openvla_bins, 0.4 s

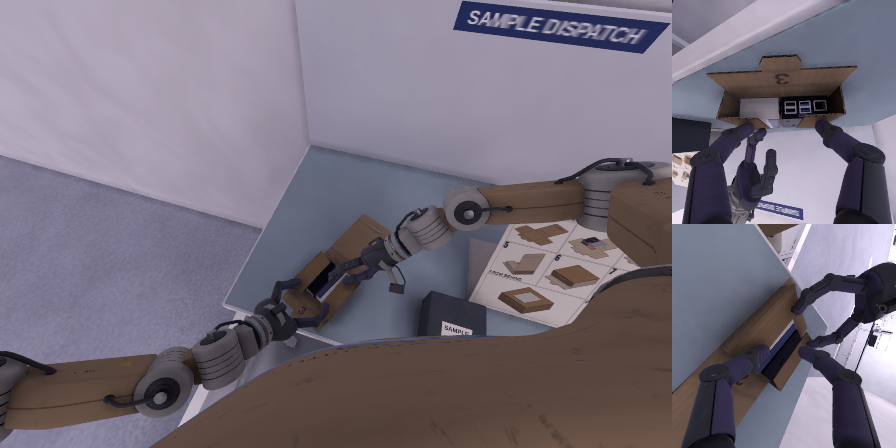R 12 131 606, -71 52 47, -66 -26 -70, 32, tips 0 -25 145, 0 24 147. L -60 165 604, 53 -20 83, -76 -55 35, 71, tips 0 45 146, 0 -43 146. Base. Head -18 57. Camera 643, 0 -54 -84

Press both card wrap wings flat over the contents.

141 89 131 132 134 115 127 128 123 127 128 131 128 128 128 128 128 128 127 139 128 127 128 128 128 128 128 128 128 128 128
